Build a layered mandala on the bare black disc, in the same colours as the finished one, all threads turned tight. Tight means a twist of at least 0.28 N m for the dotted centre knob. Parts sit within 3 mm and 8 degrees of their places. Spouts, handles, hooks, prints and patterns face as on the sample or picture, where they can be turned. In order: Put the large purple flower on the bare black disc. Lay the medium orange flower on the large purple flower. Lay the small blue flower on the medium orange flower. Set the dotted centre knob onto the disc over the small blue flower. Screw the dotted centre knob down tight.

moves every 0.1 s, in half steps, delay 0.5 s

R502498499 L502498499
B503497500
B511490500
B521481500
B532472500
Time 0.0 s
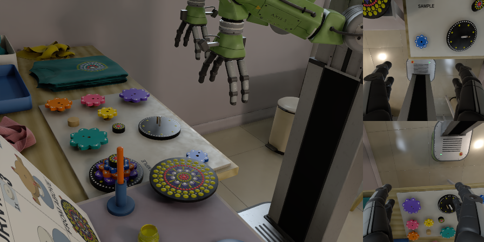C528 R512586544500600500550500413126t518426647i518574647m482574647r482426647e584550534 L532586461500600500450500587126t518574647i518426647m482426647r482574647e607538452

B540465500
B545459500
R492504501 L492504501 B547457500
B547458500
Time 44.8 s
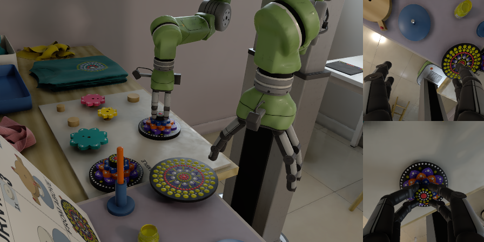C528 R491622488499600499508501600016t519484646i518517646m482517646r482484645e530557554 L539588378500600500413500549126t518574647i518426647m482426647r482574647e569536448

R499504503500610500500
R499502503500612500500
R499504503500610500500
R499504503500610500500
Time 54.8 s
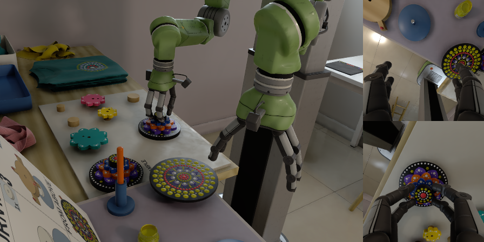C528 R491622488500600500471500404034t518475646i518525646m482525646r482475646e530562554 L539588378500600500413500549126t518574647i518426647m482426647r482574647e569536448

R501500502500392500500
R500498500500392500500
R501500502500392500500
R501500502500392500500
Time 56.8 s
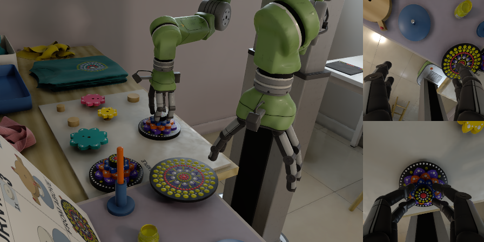C528 R491622488500600500457500590035t518475647i518526647m482526647r482474646e530556554 L539588378500600500413500549126t518574647i518426647m482426647r482574647e569536448

R501500502500436500500t500505500i500494500m500495500r500506500e500486500 Le500502500
R501498502500464500500t500499500i500494500m500495500r500505500
Rt500501499i500498499m500498499r500502499
Rt500507497i500490496m500491496r500509496
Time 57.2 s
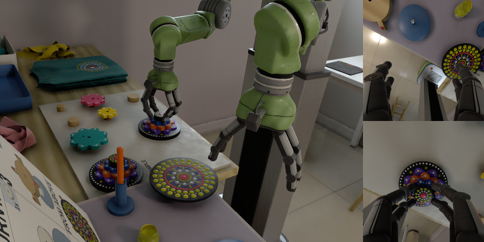C528 R491623488500600500406500535029t518478647i518523647m482523647r482476647e530555554 L539588378500600500413500549126t518574647i518426647m482426647r482574647e569536448

Rt500511496i500485494m500485494r500515494
R501500502498502501500m500486495r500514495
R501502502498514501500
R501504502500534500500
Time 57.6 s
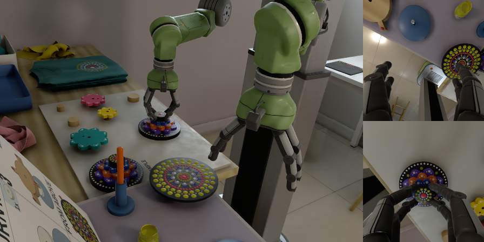C528 R491622488500600500401500488021t518482647i518518647m482519647r482481647e529553554 L539588378500600500413500549126t518574647i518426647m482426647r482574647e569536448

R501504502499566498500
R501504502499592498500t500510497i500485494m500486495r500515495
R501504502501606497500t500512496i500483493m500484494r500517494
R501504502502610499500i500481492m500482493r500519493
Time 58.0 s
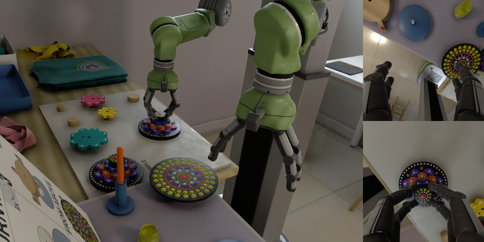C528 R491623488499600500401499488017t519483646i518517646m482517646r482482646e529553554 L539588378500600500413500549126t518574647i518426647m482426647r482574647e569536448

R501504502500610500500t499512495
R501504502500608500500
R501504502500608500500r500518493
R501504502502610499500
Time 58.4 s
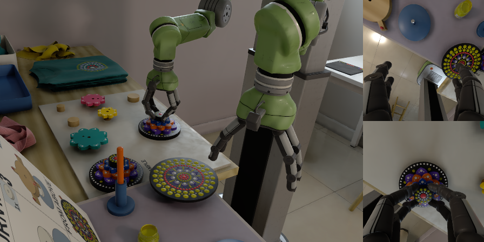C528 R491623488500600500407500538017t519484646i518516646m482517646r482483646e530554554 L539588378500600500413500549126t518574647i518426647m482426647r482574647e569536448

R501504502499610498500
R501504502499610498500
R503504501500608500500
R503504501502608499500
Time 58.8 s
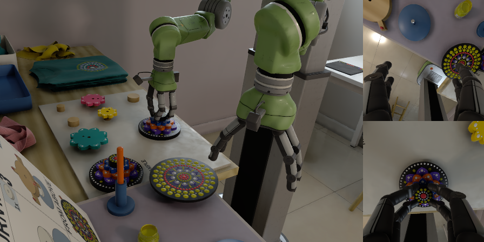C528 R491623488500600500460501592016t519484646i518516646m482517646r482483646e530555554 L539588378500600500413500549126t518574647i518426647m482426647r482574647e569536448

R503504501499610498500
R501504502499610498500
R503504501499610498500
R503504501502608499500
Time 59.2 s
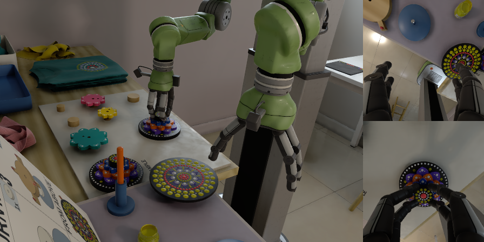C528 R491623488501600499535501594016t519484646i518516646m482517646r482483646e530556554 L539588378500600500413500549126t518574647i518426647m482426647r482574647e569536448

R503504501502608499500
R501504502499610498500
R501504502499610498500
R501504502499610498500
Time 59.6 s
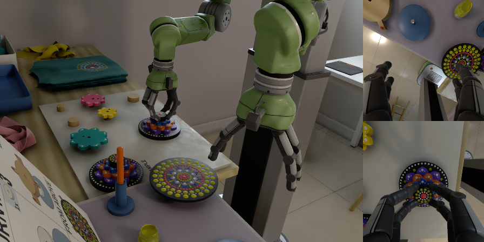C528 R491623488500600499591500542016t519484646i518516646m482517646r482483646e530558555 L539588378500600500413500549126t518574647i518426647m482426647r482574647e569536448

R500504500500610500500
R500504500500608500500
R500504500499608498500i501481492m501481493r501518493
R501504502499610498500
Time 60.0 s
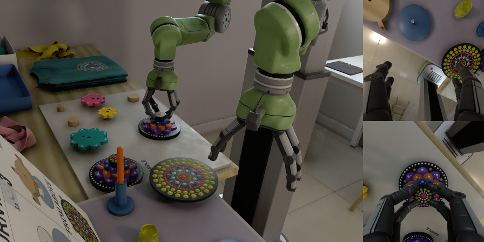C528 R491623488500600499594499467016t519484646i518516646m482517646r482483646e530559555 L539588378500600500413500549126t518574647i518426647m482426647r482574647e569536448

R501504502501610497500
R501504502502608499500
R501504502500608500500
R501504502500606500500t499509497i501486495m501486495r501514495
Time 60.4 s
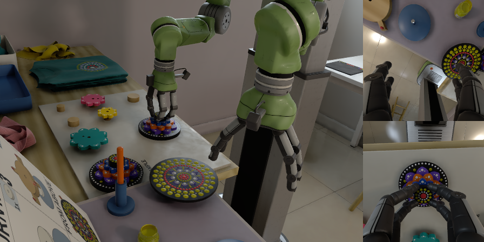C528 R491623488499600499545499411016t519484646i518516646m482517646r482483646e530560555 L539588378500600500413500549126t518574647i518426647m482426647r482574647e569536448

R501502502499590498500t500503499i500495499m500495499r500505499
R501500502499566498500t500499500i500501500m500501500r500499500
R501500502500538500500t500499500i500501500m500501500r500499500
R501498502500512500500t500498500i500501500m500501500r500499500
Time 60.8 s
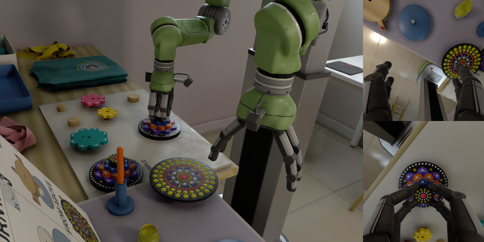C528 R491623488499600500470500405016t519484646i518516646m482517646r482483646e530560554 L539588378500600500413500549126t518574647i518426647m482426647r482574647e569536448

R501498502500488500500t500498500i500502500m500502500r500498500
R501500502500466500500t500495500i500506500m500506500r500494500
R501500502500432500500t499493500i500508500m500507500r500493500
R501500502500404500500t499495500i500506500m500505500r500496500
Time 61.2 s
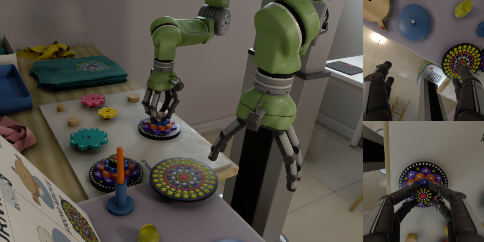C528 R491623488500600500423500436019t519483646i518518647m482518647r482481646e530561554 L539588378500600500413500549126t518574647i518426647m482426647r482574647e569536448

R501498502500390500500i500502500m500502500
R501500502500388500500
R501500502500386500500
R501500502500386500500
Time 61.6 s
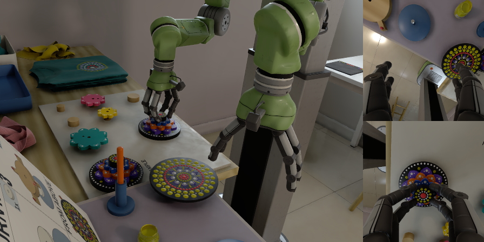C528 R491623488500600500433500425028t519478646i518522647m482522647r482477646e530561554 L539588378500600500413500549126t518574647i518426647m482426647r482574647e569536448

R501498502498386501500
R501500502498388501500
R501500502500386500500
R501498502500386500500
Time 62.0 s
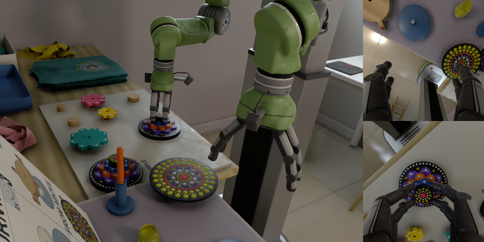C528 R491623488500600500505500400035t518475646i518526647m482526647r482475647e530560554 L539588378500600500413500549126t518574647i518426647m482426647r482574647e569536448

R501498502501388502500
R503500501499388503500
R503500501498386501500
R501500502500386500500
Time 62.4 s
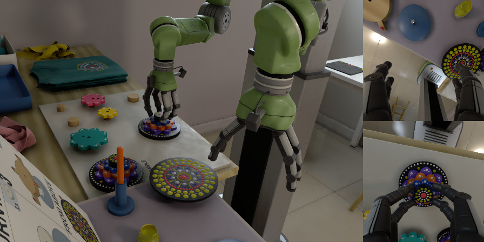C528 R491623488500600499583499444035t518475646i518526647m482526647r482475647e530559554 L539588378500600500413500549126t518574647i518426647m482426647r482574647e569536448

R499498503501386502500
R502500504501386502500
R501500502500386500500
R500498500498386501500
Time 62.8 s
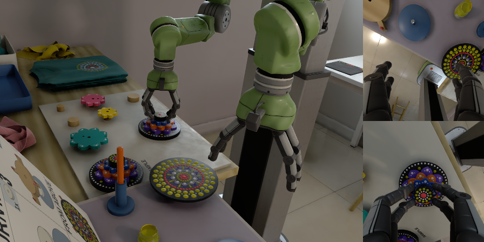C528 R491623488500600499599500511035t518475646i518526647m482526647r482475647e530559554 L539588378500600500413500549126t518574647i518426647m482426647r482574647e569536448

R501498502498386501500
R501498502498388501500
R501500502500388500500
R501500502501386502500t500502500i500497500m500497500r500503500
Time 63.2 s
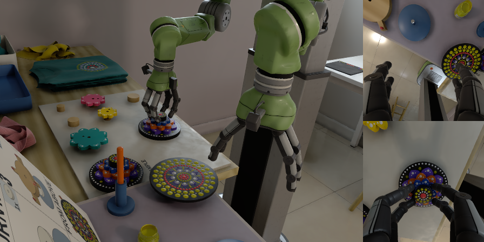C528 R491623488500600500560500580035t518475646i518526647m482526647r482475647e530557554 L539588378500600500413500549126t518574647i518426647m482426647r482574647e569536448

R501500502501386502500t500504500i500495500m500495500r500505500
R501500502500390500500i500495500m500495500
R501498502498410501500t500504500i500495500m500495500r500505500
R502500504498434501500t500504500i500495500m500495500r500505500
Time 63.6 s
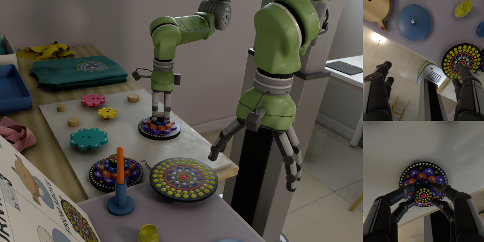C528 R491623488500600499484501599035t518475646i518526647m482526647r482475647e530556554 L539588378500600500413500549126t518574647i518426647m482426647r482574647e569536448

R501498502500464500500t500504500i500495500m500495500r500505500
Rt501500500i500498499m500498499r500502499
R501500502500498500500t500504498i500490496m500492497r500509497
Rt500510496i500483493m500485494r500516494
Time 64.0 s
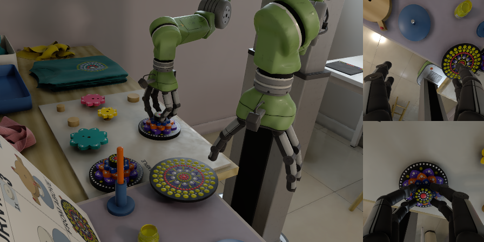C528 R491623488500600500418500558026t518478646i518521647m482521647r482479646e530555554 L539588378500600500413500549126t518574647i518426647m482426647r482574647e569536448

Rt499513495i500479491m500481492r500520492
R502498499500504500500t499515494i500476489m500478490r500523489
R502500499500516500500t499525488i500463479m500465480r500536479
R501504502500534500500t499530483i500457471m500459472r500542472
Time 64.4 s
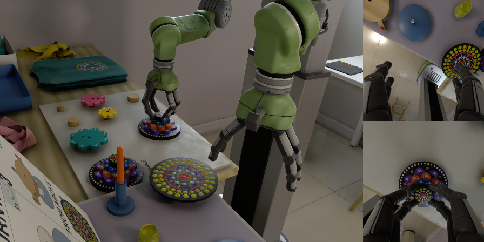C528 R491623488500600500407500538022t519481646i518518647m482517646r482482646e530554554 L539588378500600500413500549126t518574647i518426647m482426647r482574647e569536448

R501504502500564500500
R503504501500592500500m500460473r500542472
R503504501500606500500i500459472
R503504501500610500500t498526485
R503504501500610500500
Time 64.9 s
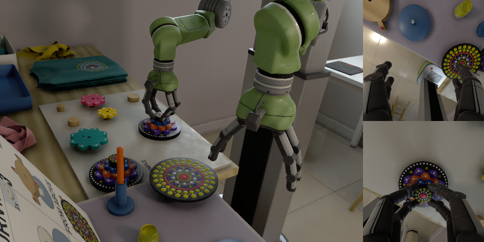C528 R491623488500600500413500548015t520485645i518515645m482514645r482484645e530555554 L539588378500600500413500549126t518574647i518426647m482426647r482574647e569536448

R503504501500610500500
R503506501500608500500
R503506501500608500500
R501508502500610500500
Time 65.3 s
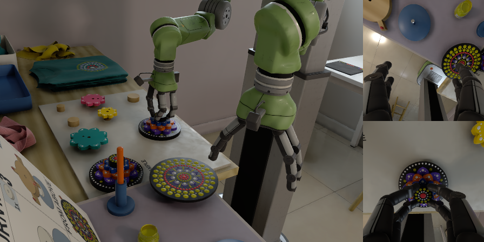C528 R491623488500600500455500590013t520486644i518515645m482514645r482485645e530555554 L539588378500600500413500549126t518574647i518426647m482426647r482574647e569536448

R500510500500610500500
R500512500500610500500
R501514502500610500500
R500514500500610500500
